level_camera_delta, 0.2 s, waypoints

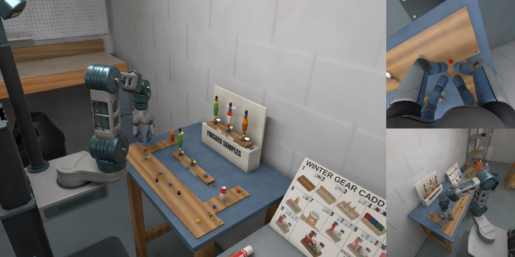R -229 700 1203, 0 100 0, 58 0 81, 22, tips 0 -21 157, 21 0 158, 0 20 158, -21 0 158. Base. Camera 784, 0 47 88, 100 -1 0

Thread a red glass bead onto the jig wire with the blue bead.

R500507500500499501501i501500500m500500500r500500500 B500500500
